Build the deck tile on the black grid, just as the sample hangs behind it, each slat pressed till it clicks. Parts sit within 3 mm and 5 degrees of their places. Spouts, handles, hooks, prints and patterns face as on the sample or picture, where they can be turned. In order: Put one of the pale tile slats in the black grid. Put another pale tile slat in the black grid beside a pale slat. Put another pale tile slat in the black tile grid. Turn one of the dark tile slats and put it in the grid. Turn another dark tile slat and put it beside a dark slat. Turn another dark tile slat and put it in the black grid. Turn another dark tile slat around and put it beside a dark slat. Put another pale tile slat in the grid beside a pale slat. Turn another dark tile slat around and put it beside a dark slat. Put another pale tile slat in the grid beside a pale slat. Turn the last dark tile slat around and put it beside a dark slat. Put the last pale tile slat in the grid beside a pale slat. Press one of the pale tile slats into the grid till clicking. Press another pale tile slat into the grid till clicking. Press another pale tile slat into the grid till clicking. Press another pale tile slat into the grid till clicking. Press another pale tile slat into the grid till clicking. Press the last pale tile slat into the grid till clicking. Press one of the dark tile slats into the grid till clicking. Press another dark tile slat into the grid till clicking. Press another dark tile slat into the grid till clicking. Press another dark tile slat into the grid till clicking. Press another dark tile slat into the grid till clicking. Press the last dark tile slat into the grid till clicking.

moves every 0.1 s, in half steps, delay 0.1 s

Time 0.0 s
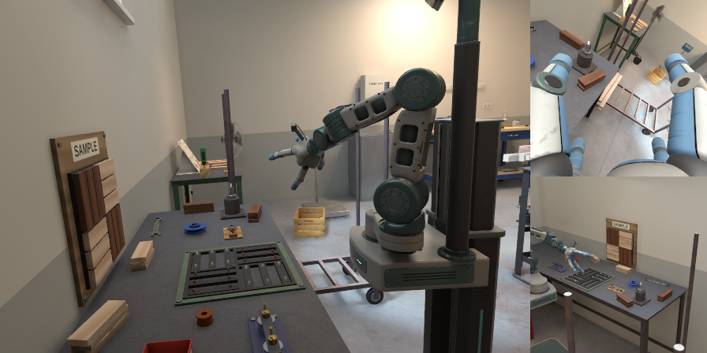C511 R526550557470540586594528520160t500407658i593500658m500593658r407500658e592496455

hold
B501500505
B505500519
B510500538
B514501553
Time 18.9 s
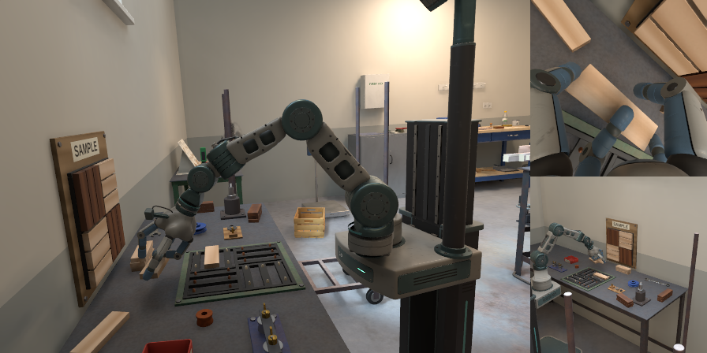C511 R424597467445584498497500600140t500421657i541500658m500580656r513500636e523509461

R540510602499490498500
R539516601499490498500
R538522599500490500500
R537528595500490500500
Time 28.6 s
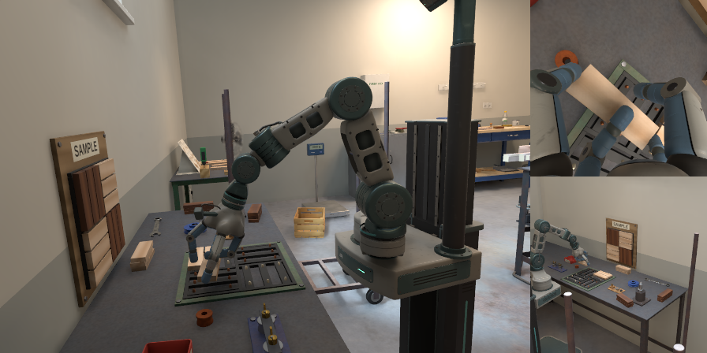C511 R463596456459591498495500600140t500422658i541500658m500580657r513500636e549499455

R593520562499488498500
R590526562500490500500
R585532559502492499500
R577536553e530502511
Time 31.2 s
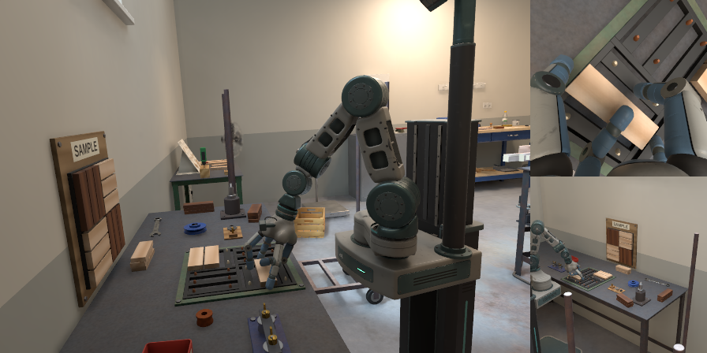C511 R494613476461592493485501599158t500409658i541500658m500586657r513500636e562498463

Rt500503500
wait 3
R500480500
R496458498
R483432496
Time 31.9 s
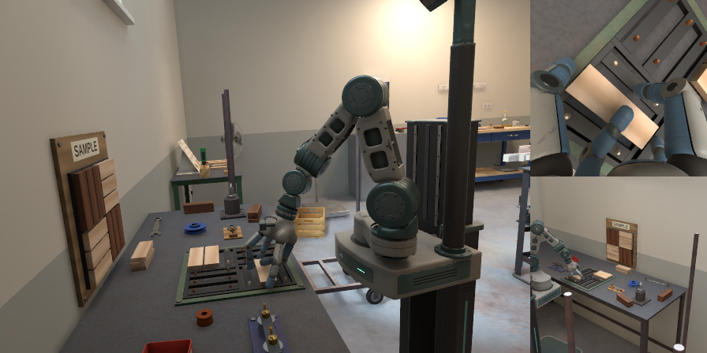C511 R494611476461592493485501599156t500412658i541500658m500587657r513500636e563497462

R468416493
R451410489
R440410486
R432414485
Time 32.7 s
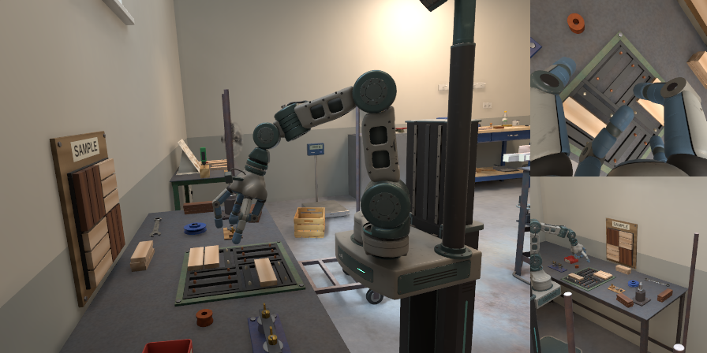C511 R474577472461592494485501599156t500412658i541500658m500587657r513500636e565496457

R465462493
R482480497
R494494500
hold
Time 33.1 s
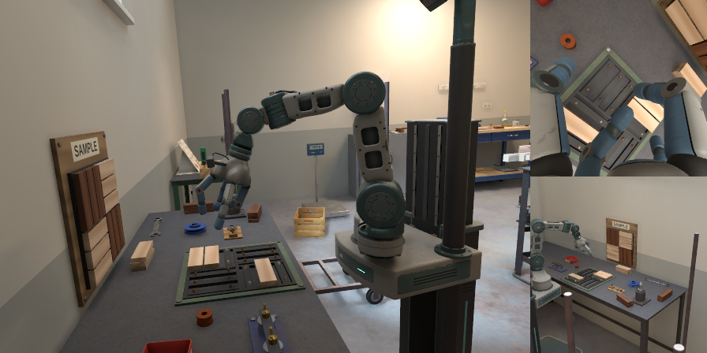C511 R465568470461592493485501599156t500412658i541500658m500587657r513500636e560496458

hold
B499500500
B492500500
B479500500
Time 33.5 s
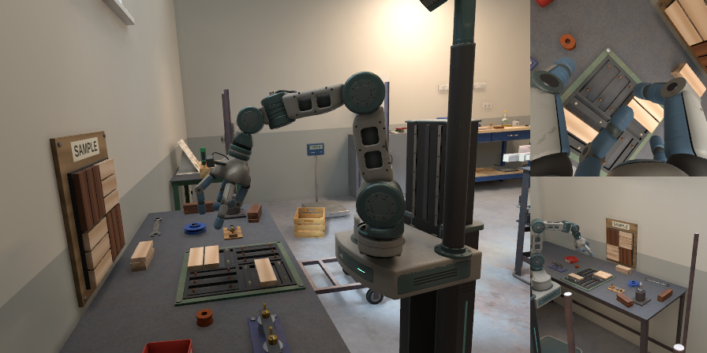C511 R465568470461592493485501599156t500412658i541500658m500587657r513500636e560496458

B464500500
B452500499
B445500499
B443500499
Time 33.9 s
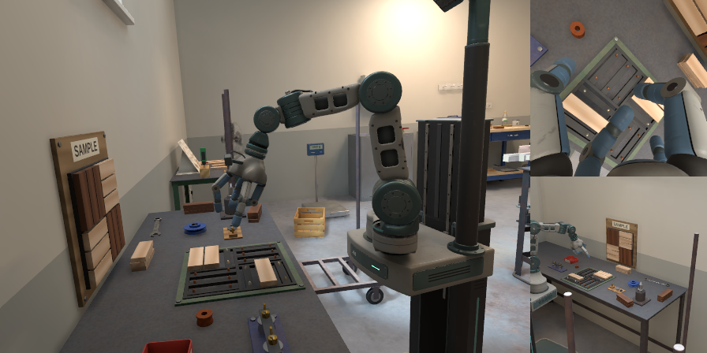C511 R479568474461592493485501599156t500412658i541500658m500587657r513500636e573496463

B445500499
B451500499
B461500499
B474500499
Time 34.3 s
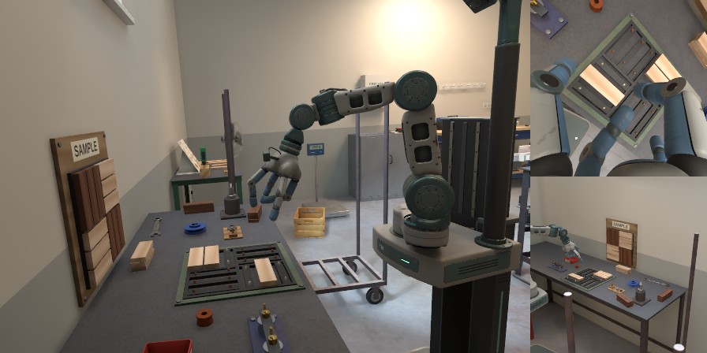C511 R502568482460592493485501599156t500412658i541500658m500587657r513500636e596496470

B489500499
B498500497
B501500493
B501500487
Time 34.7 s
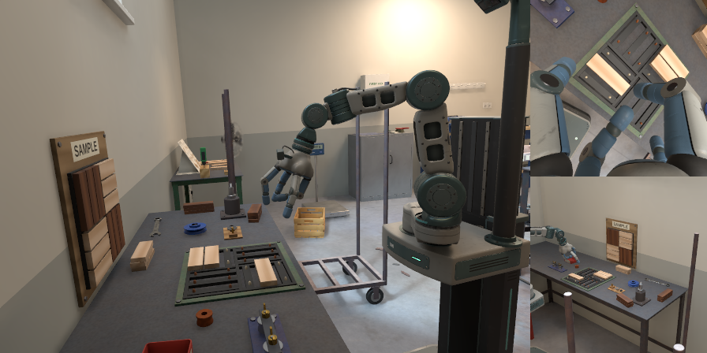C511 R508568484460592493485501599156t500412658i541500658m500587657r513500636e602496472

B500500480
B500500474
B500500468
R500500503 B500500463
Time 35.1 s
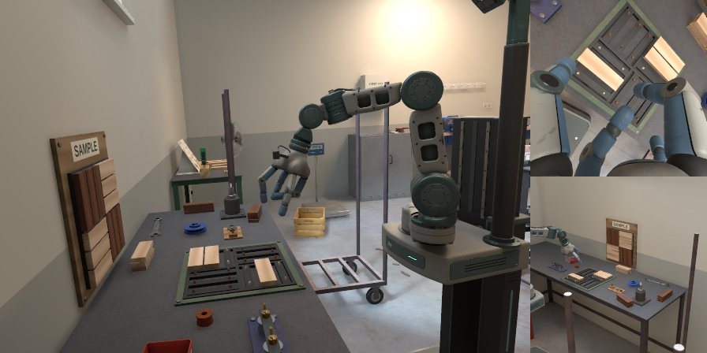C511 R506568491460592496491501600156t500412658i541500658m500587657r513500636e600496474

B500500457
B500500453
B500500448
B500500443
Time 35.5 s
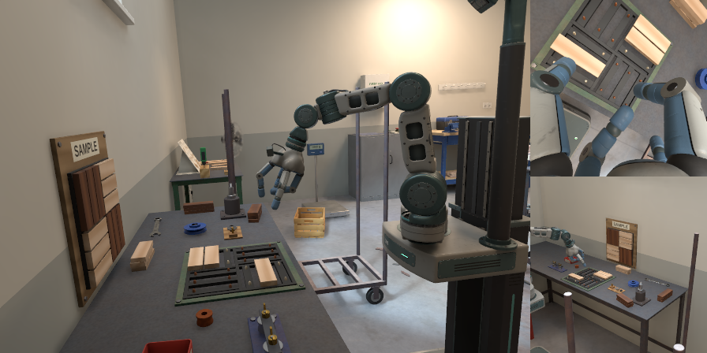C511 R505568508460592501503501600156t500412658i541500658m500587657r513500636e595496479

B500500439
B500500435
B500500431
B500500428
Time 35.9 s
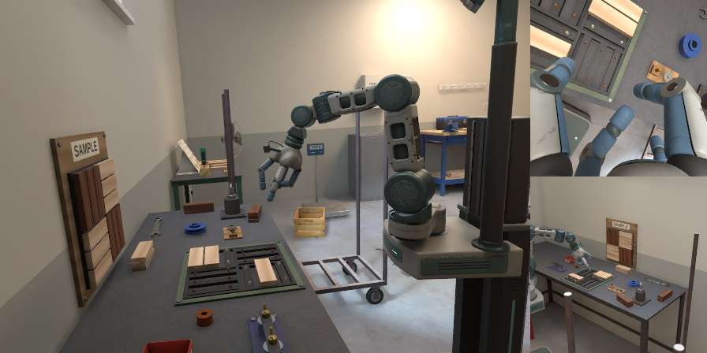C511 R506568532461592508521501598156t500412658i541500658m500587657r513500636e589496487

R500500503 B500500425
B500500422
B500500419
B500500417
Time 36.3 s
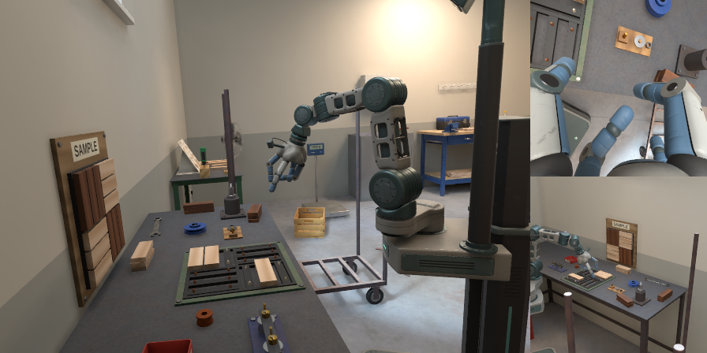C511 R513568562464592517543501590156t500412658i541500658m500587657r513500636e584496499

B500500416
B500500415
B500500414
B500500413
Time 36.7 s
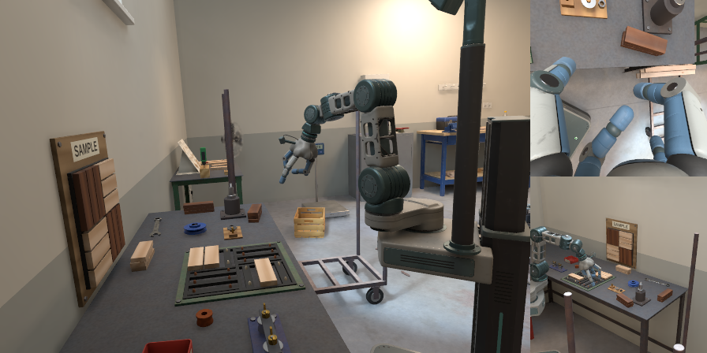C511 R529568591469592525564501577156t500412658i541500658m500587657r513500636e582496512

B500500414
B499500414
B499500415
B500500416
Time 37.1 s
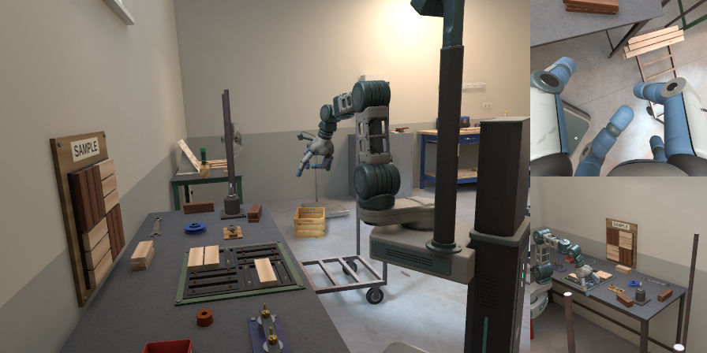C511 R553568616476592532582501558156t500412658i541500658m500587657r513500636e584496526

B501500419
B500500421
B500500423
B500500426
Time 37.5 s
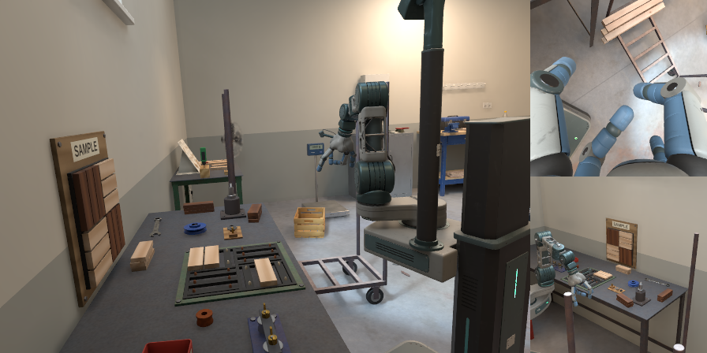C511 R581568634485592537593501536156t500412658i541500658m500587657r513500636e589496539

B500500430
B500500433
B500500437
B500500442
